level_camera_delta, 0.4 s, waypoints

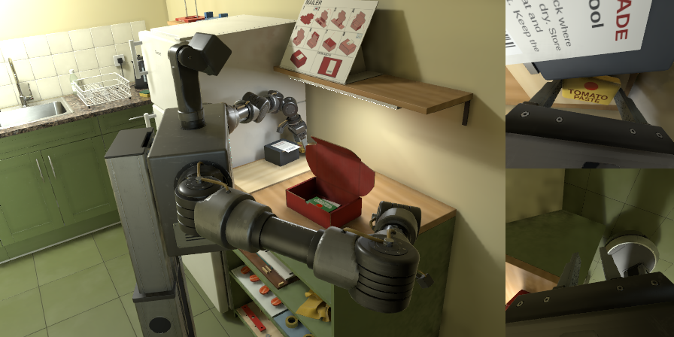R 283 788 836, 12 96 25, -48 28 -83, 35. L 166 796 1860, 25 97 8, -31 0 95, 89. Base. Camera 843, -4 43 90, 100 8 0

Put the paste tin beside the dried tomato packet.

R500500499 L564468390520499477490 B500500500
